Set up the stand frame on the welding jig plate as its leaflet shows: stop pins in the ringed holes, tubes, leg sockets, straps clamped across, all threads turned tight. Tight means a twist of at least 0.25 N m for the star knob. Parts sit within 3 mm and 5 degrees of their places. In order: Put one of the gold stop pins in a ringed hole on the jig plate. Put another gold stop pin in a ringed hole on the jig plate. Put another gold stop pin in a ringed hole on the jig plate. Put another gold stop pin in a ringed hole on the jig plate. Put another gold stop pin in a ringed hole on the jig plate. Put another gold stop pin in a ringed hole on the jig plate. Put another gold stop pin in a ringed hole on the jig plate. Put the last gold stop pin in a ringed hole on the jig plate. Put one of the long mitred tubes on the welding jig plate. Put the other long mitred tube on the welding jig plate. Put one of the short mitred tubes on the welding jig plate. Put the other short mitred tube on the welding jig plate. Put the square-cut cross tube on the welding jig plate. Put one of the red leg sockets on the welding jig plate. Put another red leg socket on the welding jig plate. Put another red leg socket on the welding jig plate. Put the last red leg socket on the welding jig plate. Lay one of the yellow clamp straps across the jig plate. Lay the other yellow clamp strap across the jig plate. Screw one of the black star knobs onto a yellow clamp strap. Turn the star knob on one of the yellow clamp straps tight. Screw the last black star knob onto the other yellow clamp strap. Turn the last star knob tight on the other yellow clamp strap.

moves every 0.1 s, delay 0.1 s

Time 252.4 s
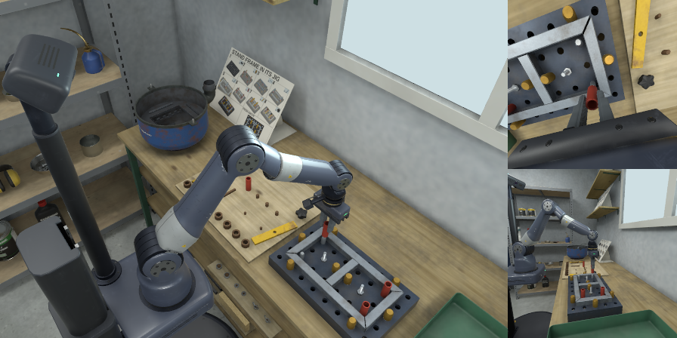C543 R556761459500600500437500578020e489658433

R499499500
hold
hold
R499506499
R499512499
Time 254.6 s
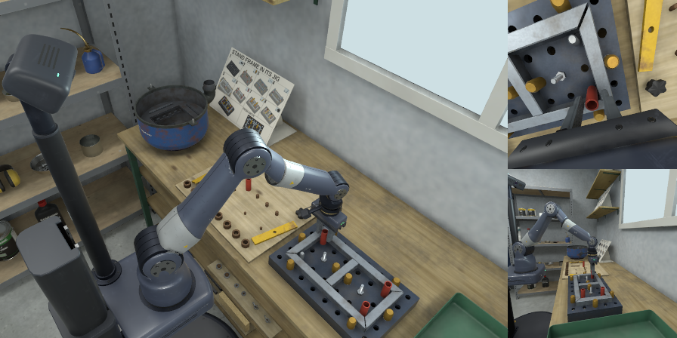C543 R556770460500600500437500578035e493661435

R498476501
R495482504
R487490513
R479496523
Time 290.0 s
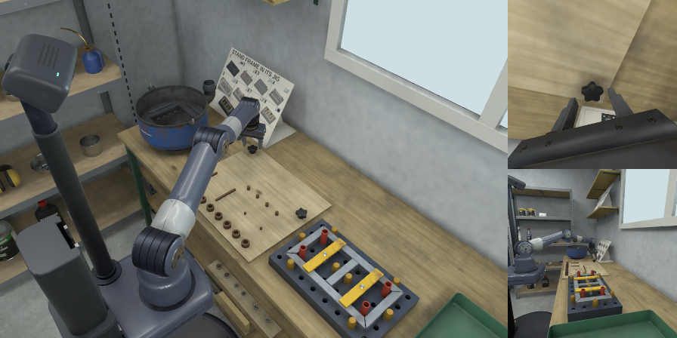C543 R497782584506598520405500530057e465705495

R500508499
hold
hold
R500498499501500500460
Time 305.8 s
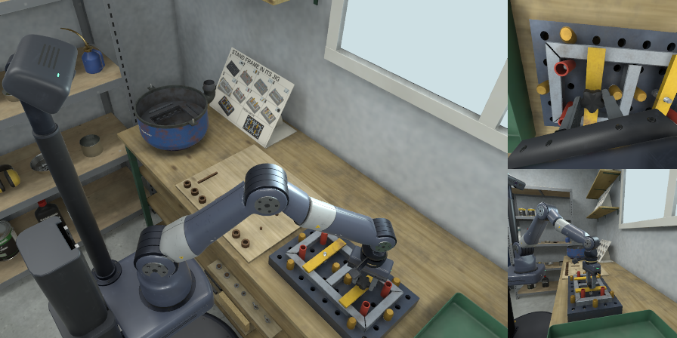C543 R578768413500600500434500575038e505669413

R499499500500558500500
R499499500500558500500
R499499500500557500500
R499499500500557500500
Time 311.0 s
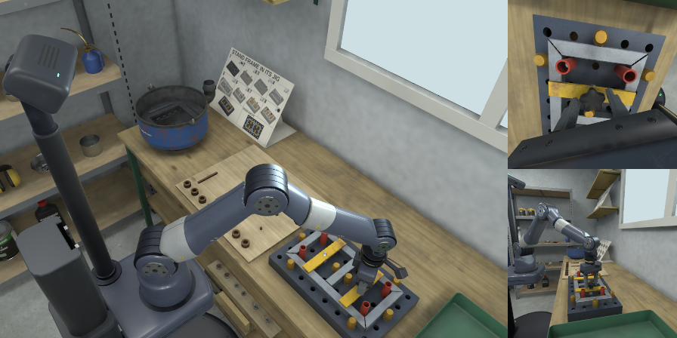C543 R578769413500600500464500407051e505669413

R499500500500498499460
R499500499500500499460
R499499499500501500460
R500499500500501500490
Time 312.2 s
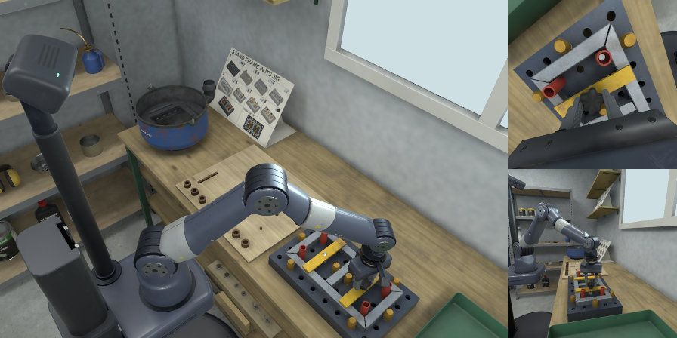C543 R578769413500600500401500490038e505669413

R499499499500557500500
R499499499500558500500
R499499499500558500500
R499499499500558500500
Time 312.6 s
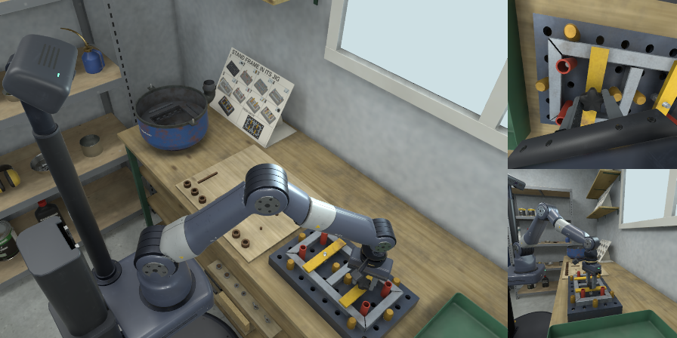C543 R579769413500600500421500561038e505669413

R499499499500558500500
R499499499500558500500
R498499499500558500500
R498499499500557500500
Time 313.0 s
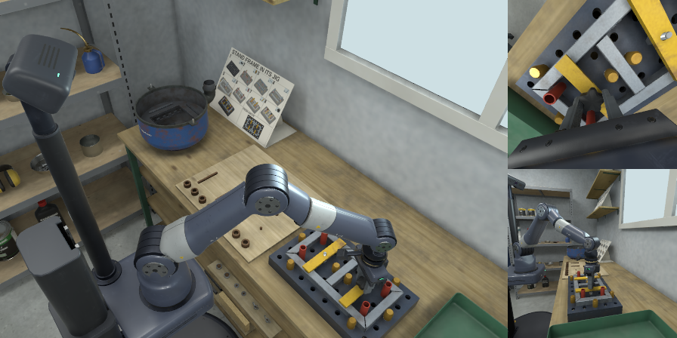C543 R579769413500600500495500600038e505669413

R498499500500558500500
R498499500500558500500
R498499500500558500500
R498499500500557500500
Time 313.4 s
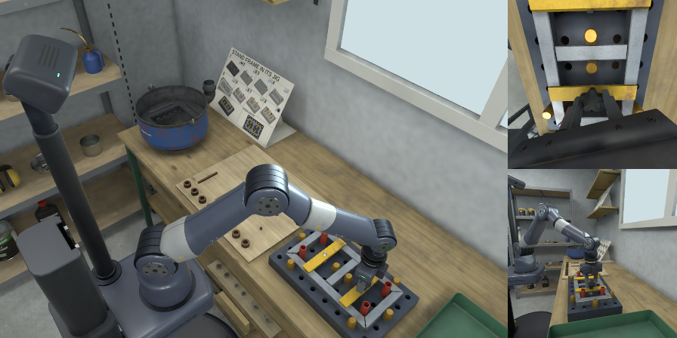C543 R579769413500600500574500567038e505669413

R498499500500557500500
R498499500500557500500
R499499500500556500500
R499499500500557500500
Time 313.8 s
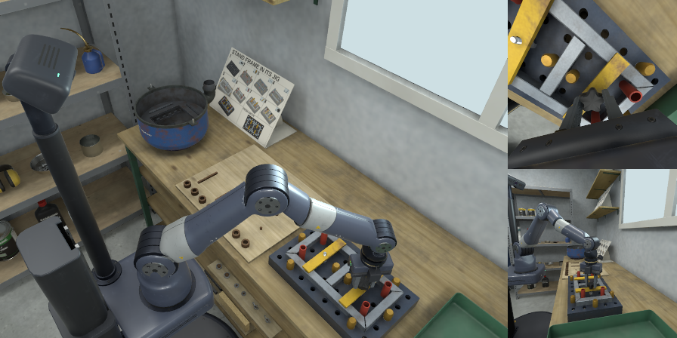C543 R578769413500600500599500487038e505669412

R499499501500557499500
R499499501500558500500
R499499501500557500500
R499499500500553500500
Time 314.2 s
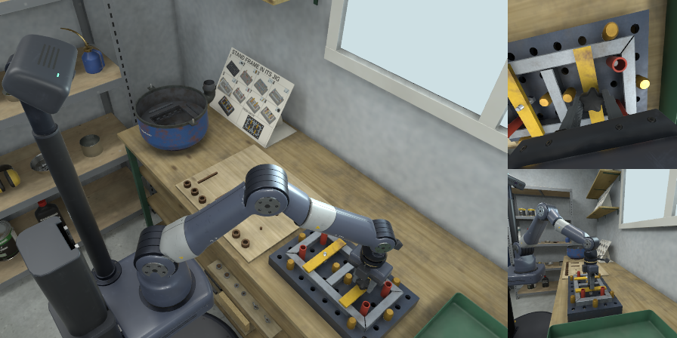C543 R578769413500600501554500416038e505669412

R499499500500533500500
R499499500500511500500
hold
hold
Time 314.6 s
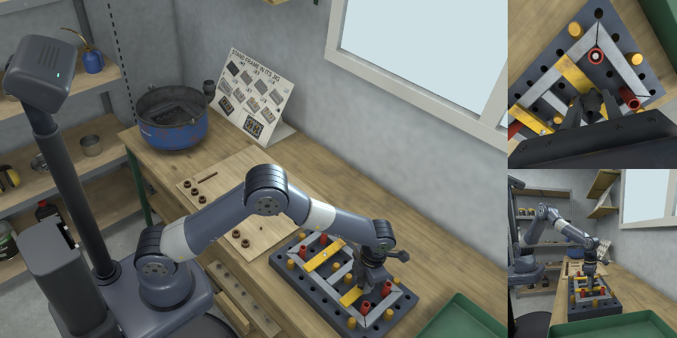C543 R578769413500600501527500404038e505669412

R499499500500500500513
hold
hold
R500499500
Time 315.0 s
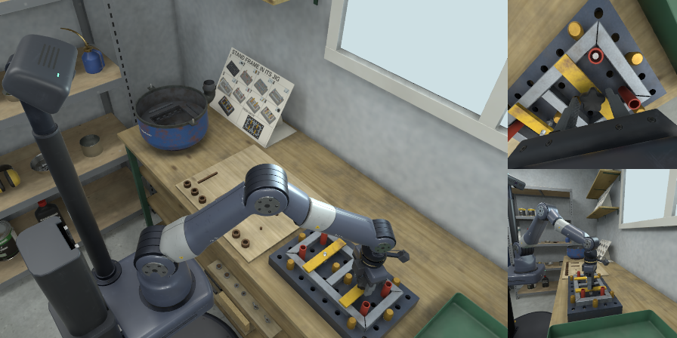C543 R578769413500600501527500404051e505669412

R500499500500487500500
R499499500500465500500
R499499500500450500500
R499499500500446499500
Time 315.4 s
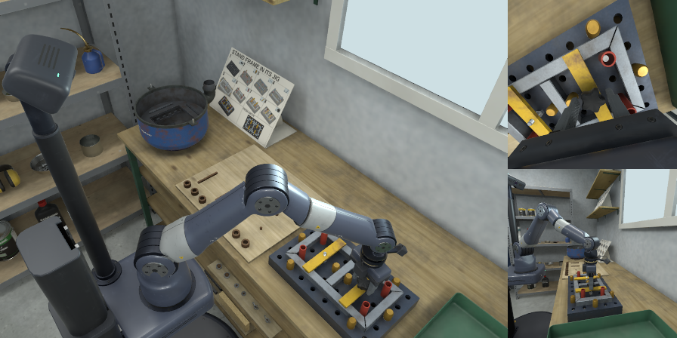C543 R578769413500600500566500425051e505669413

R499500499500445499500
R499499499500446500500
R499499500500445500500
R500499500500444500500
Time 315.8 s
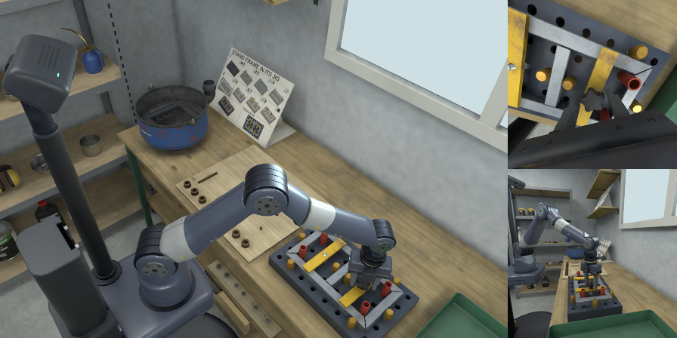C543 R578769413500600501600500499051e505669412

R500499500500445500500
R499500500500444500500
R499500500500445500500
R499499500500445500500
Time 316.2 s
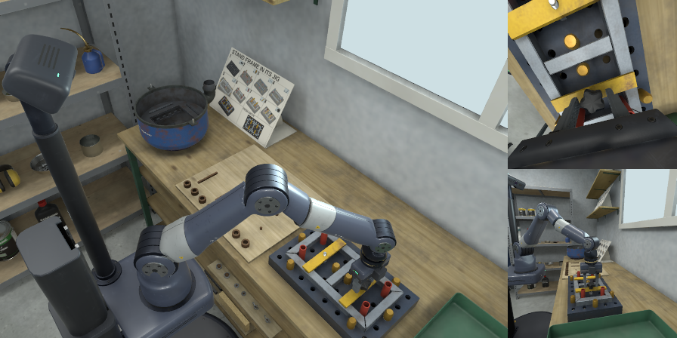C543 R578769413500600501567499574051e505669412

R499499500500446500500
R499499499500446500500
R500499499500445500500
R500500500500445500500
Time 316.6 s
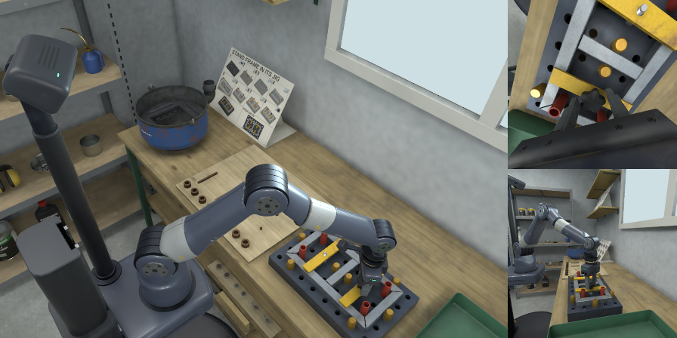C543 R579769413500600500481500598051e505669412

R499500500500445500500
R499499500500445499500
R499499500500446499500
R499499500500445500500
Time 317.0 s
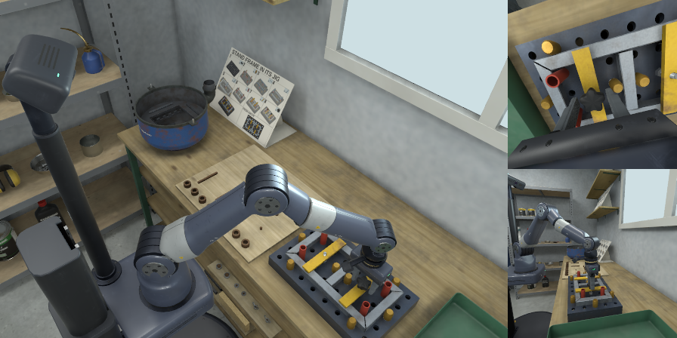C543 R578769413500600501419500559051e505669412

R499499500500446500500
R499499500500446500500
R499499500500445500500
R499500500500445500500
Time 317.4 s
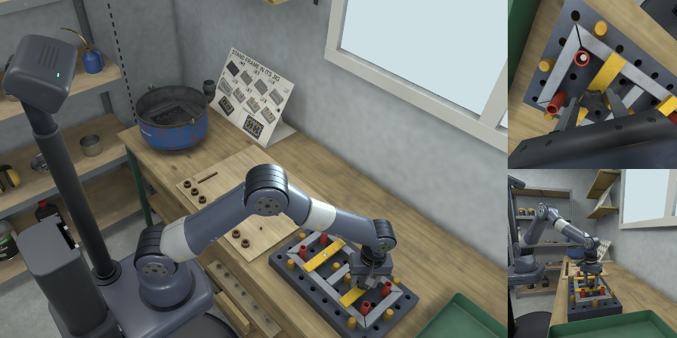C543 R578769413500600501405500470051e505669412

R499500500500457499500
R499499500500480499500
R499499500500495500460
R499499500500500500460
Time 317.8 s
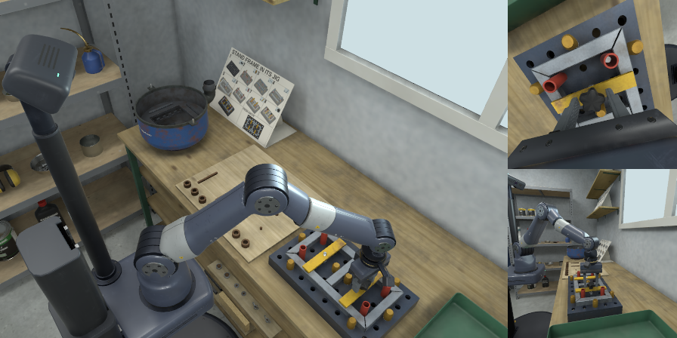C543 R578769413500600500417500444050e505669413

R500499500500501500460
R500499500500500500460
hold
hold
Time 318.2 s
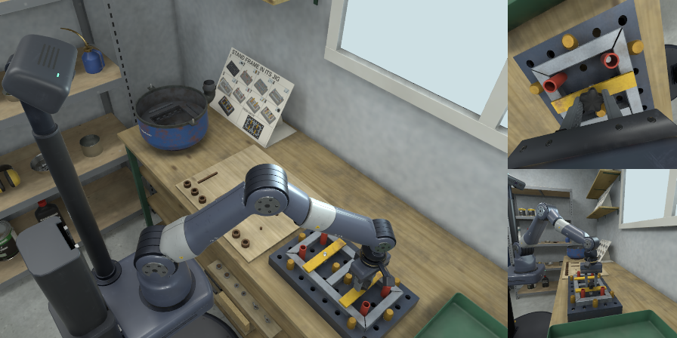C543 R578769413500600501417501444037e505669413

R499499499500513500500
R499499499500535500500
R499499499500550500500
R499499499500555500500
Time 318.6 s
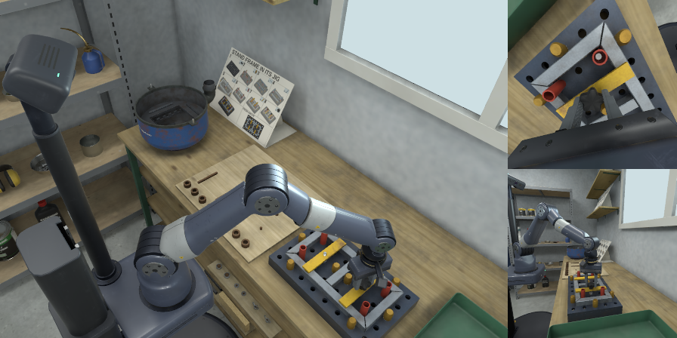C543 R578769413500600500401500486037e505669413

R499499499500556500500
R499499499500555500500
R499499499500555500500
R499499499500555500500
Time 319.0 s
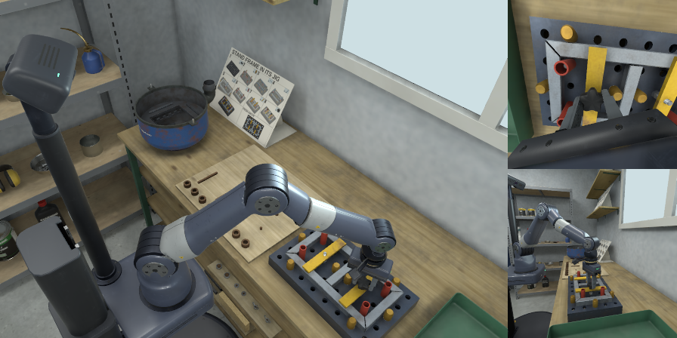C543 R579769413501600500424500564037e505669413

R499499499500555500500
R499499499500555500500
R499499499500554500500
R498499499501555500500
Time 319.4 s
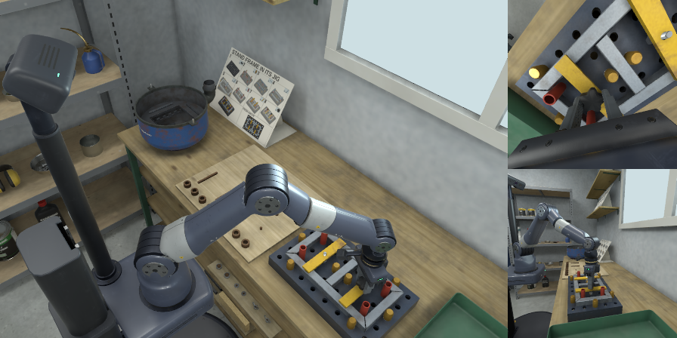C543 R579769413500600500496500600037e505669413

R498499500501556500500
R498499500501556500500
R498499500501555500500
R498499500501554500500
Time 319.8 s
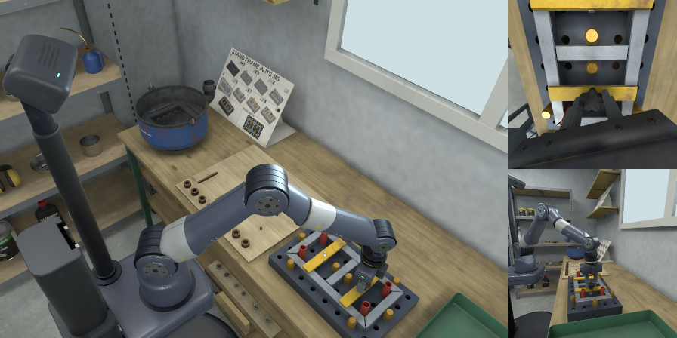C543 R579769413500600500572500569037e505669413

R498499500501555500500
R498499500501556500500
R499499500500556500500
R499499500500556500500
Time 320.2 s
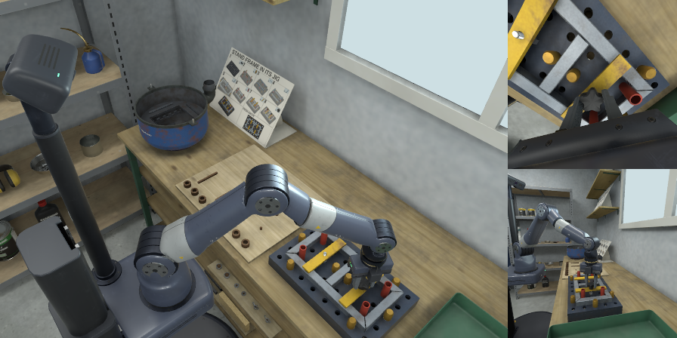C543 R578769413500600500600500492037e505669413

R499499500500554499500
R499499500500556499500
R499499500500555499500
R499499500500554499500
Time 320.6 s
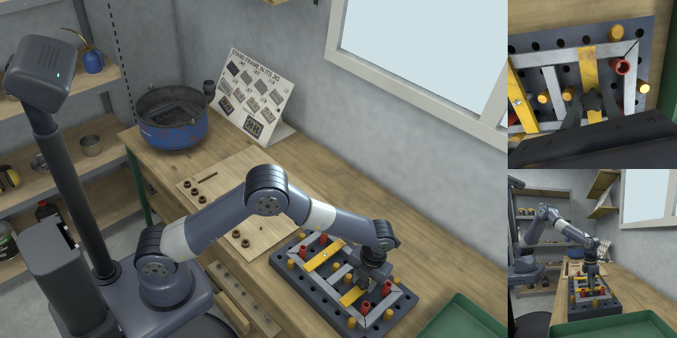C543 R578769413500600500561500421037e505669412

R499499500500542500500
R499499500500521500500
hold
R499499500500501500500
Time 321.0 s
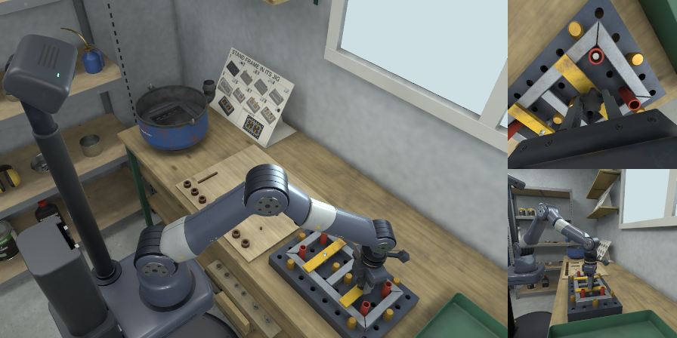C543 R578769413500600500527500404037e505669412

hold
hold
R499499500500500500514
hold
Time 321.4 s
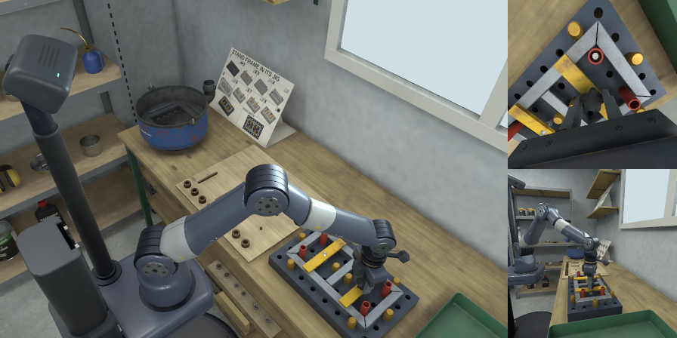C543 R578769413500600500527500404040e505669412

hold
hold
R500499500500487499500
R500499500500465499500
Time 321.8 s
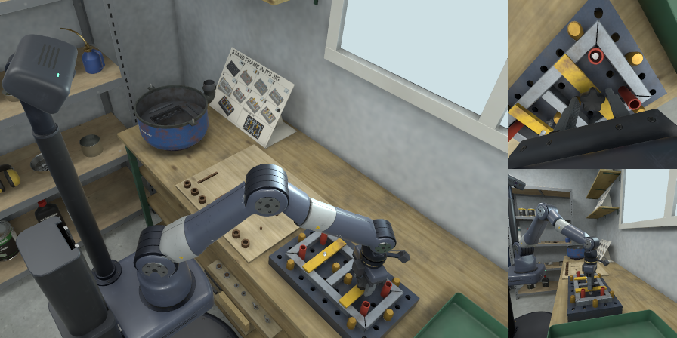C543 R578769413500600500534500406051e505669413

R499499500500450500500
R499500500500446500500
R499500500500445500500
R499499499500444500500
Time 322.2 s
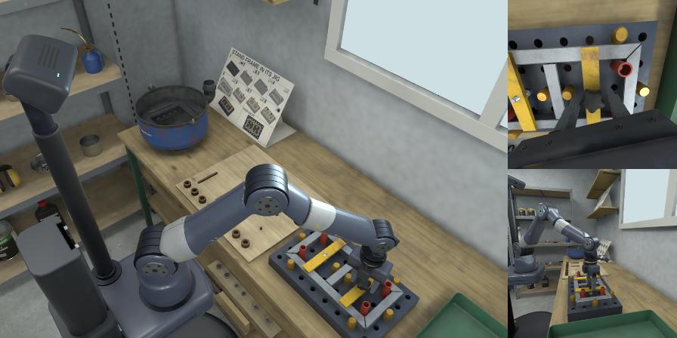C543 R578769413500600500591500458051e505669413

R499499499500445500500
R499499500500445500500
R499499500500446500500
R500499500500445500500
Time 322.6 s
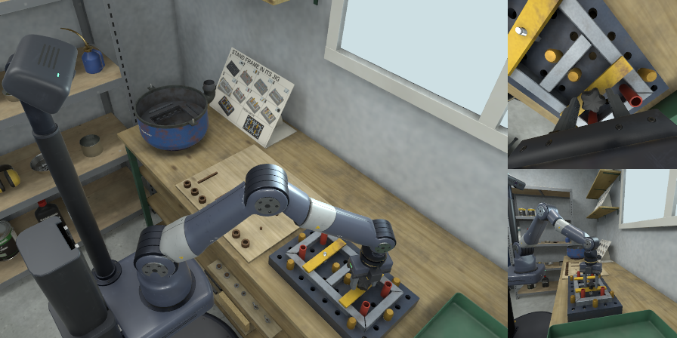C543 R578769413500600500587500549051e505669413

R500500500500444500500
R499500500500445500500
R499499500500444500500
R499499500500445500500
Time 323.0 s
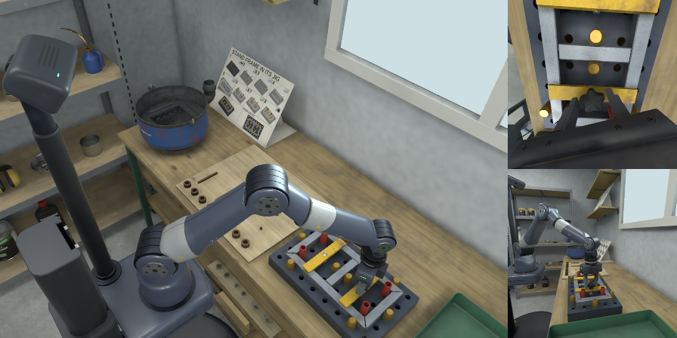C543 R578769413500600500522500597051e505669413

R499499500500445500500
R499499500500444500500
R500499500500445500500
R500500500500446500500
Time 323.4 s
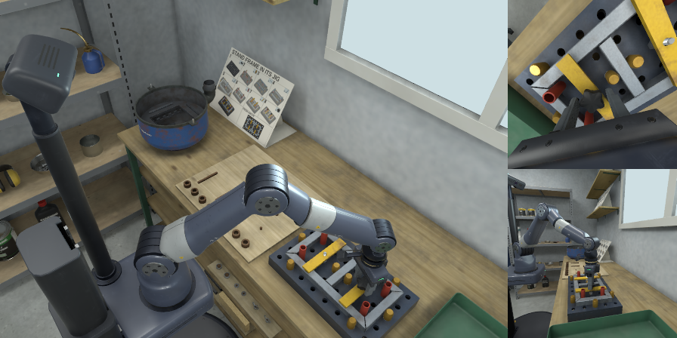C543 R579769413500600500451500587051e505669413

R499500500500445500500
R499499500500444500500
R499499500500445500500
R499499500500445500500
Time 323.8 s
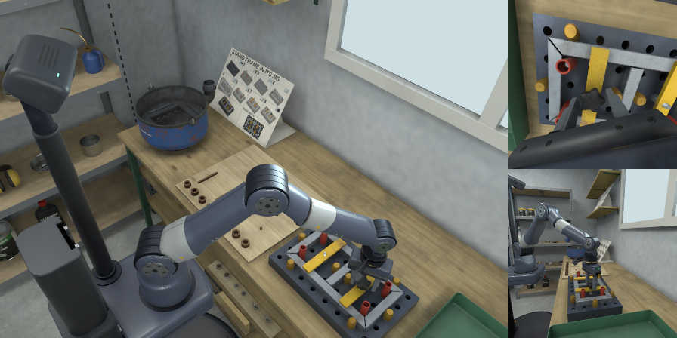C543 R579769413500600500402500522051e505669413

R499499500500445500500
R499499499500445500500
R499499499500457499500
R499499500500479499500
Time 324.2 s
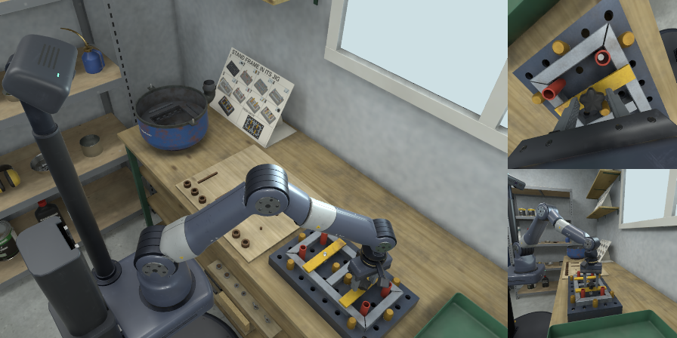C543 R578769413500600500415500448051e505669413

R499499500500496500460
R499500500500500500460
R499500500500500500460
R499499500500500500460
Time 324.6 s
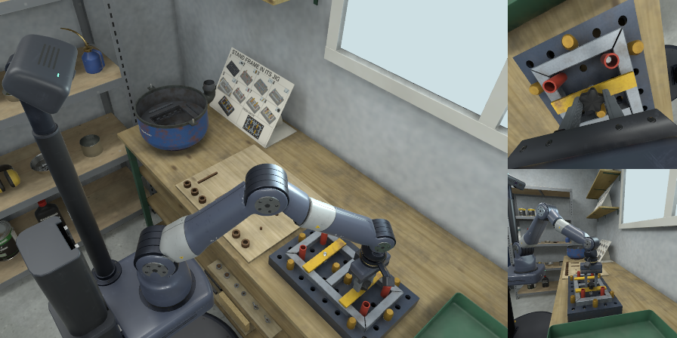C543 R578769413500600500417500444038e505669413

hold
hold
R499499500500512500500
R499499500500534500500
R499499500500549500500
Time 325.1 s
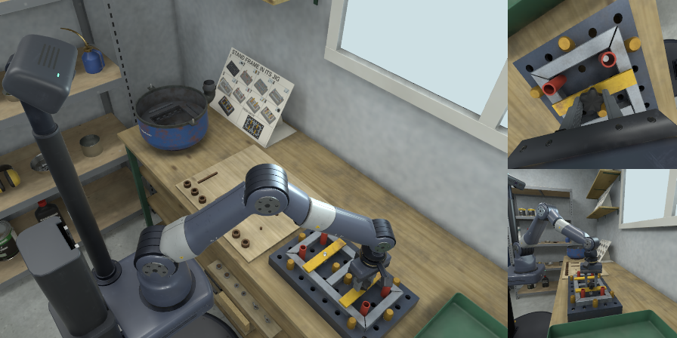C543 R578769413500600500403500475038e505669413

R499499500501552500500
R499499500501553500500
R499499500501553500500
R499499500501553500500
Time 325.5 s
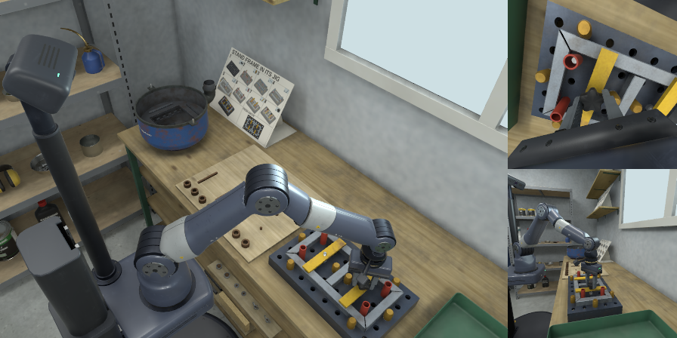C543 R579769413500600500410500543038e505669413

R499499499501553500500
R499499499501554500500
R499499500500554500500
R499499500500553500500
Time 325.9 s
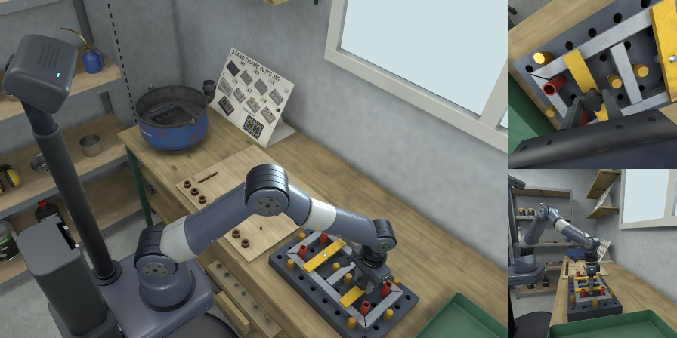C543 R579769413500600500469500595038e505669413

R499499500500553500500
R499499500500553499500
R499499500500553499500
R499499500500552500500
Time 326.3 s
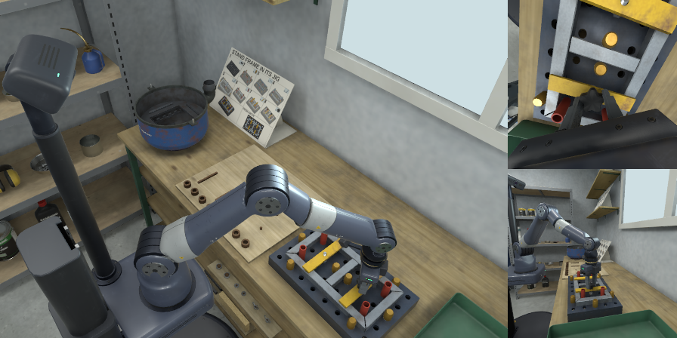C543 R579769413500600500546500589038e505669413

R499499500500553500500
R499499500500553499500
R499499500500553500500
R499499500500551500500
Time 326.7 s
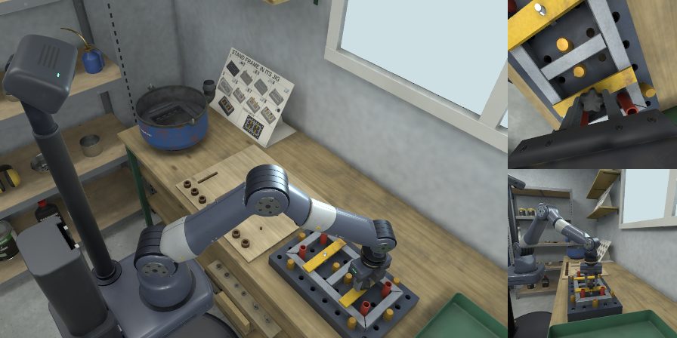C543 R578770413500600501596500528038e505669412

R499499500500545500500
R499499500500539500500
R499499500500533500500
R499499500500524500500
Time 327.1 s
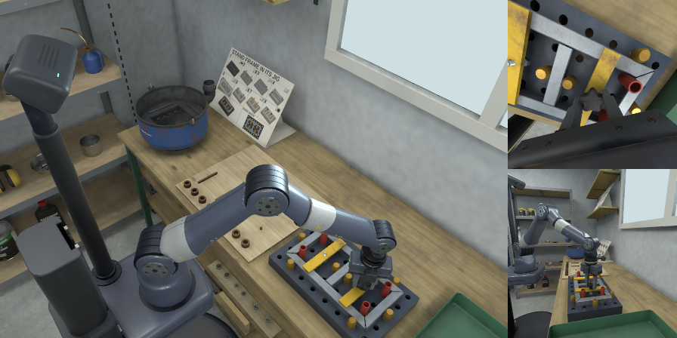C543 R578770413500600501596500472038e505669412

R499499500500513500500
hold
hold
R499499500500502500516
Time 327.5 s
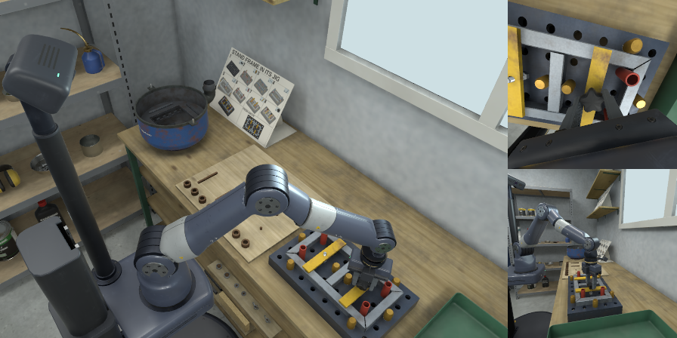C543 R578770413500600501593500463038e505669412

hold
hold
hold
hold
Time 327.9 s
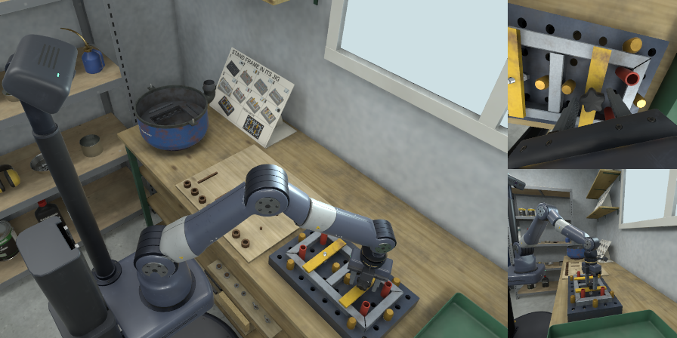C543 R578769413500600501592500462054e505669412

hold
R499487499
R498474501
R494472510500498500500
R490477521500494500504
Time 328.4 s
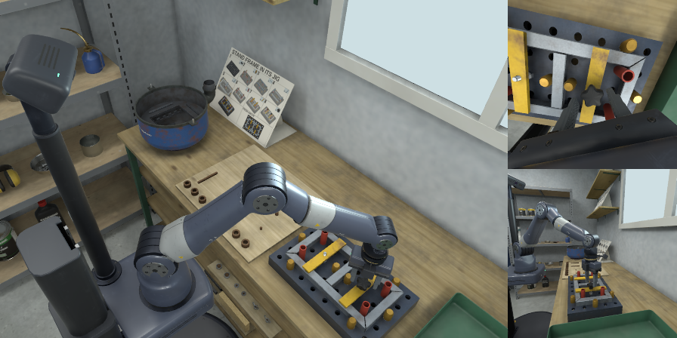C543 R578763414500600501592500462054e502665413

R485484531500484500500
R482492536500474500500
R482497536500468500500
R485498532500466500500
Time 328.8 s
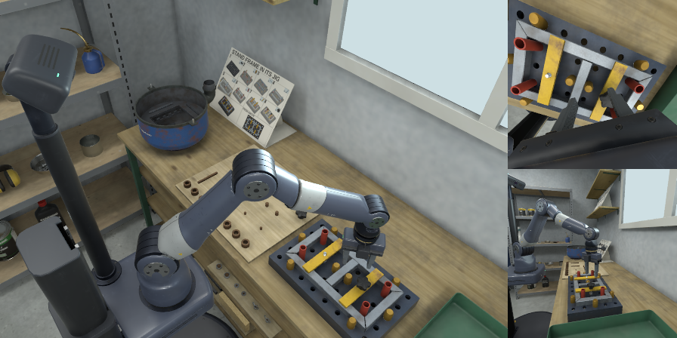C543 R572757428500600500600500491058e496660420

R486499529500467500500
R486499529500466500500
R486500529500466500500
R486500529501466500500
